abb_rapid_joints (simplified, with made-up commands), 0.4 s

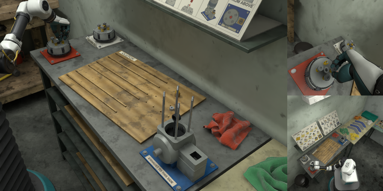R joints 18 0 96 -15 -79 23, 525 -269 96, 0 1 -100, 91 -42 0, 7, tips 10 35 124, 24 55 125, 5 58 125, -10 43 56, -22 41 51. Torso joints 449. Base. Camera -740 -843 759, 78 10 -61, 13 -99 0
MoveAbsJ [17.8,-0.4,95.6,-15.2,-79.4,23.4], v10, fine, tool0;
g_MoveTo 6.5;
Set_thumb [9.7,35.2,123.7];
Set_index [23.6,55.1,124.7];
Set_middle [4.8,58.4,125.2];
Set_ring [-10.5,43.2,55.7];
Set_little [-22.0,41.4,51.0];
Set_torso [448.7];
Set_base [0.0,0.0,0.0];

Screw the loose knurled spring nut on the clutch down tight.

MoveAbsJ [20.8,-5.1,88.9,-31.1,-82.9,43.6], v200, fine, tool0;
g_MoveTo 0.0;
Set_thumb [21.7,63.2,111.6];
Set_index [20.9,44.1,120.0];
Set_middle [4.9,43.8,117.7];
Set_ring [-10.7,43.6,55.4];
Set_little [-21.5,41.4,51.0];
Set_base [0.0,-0.1,0.0];
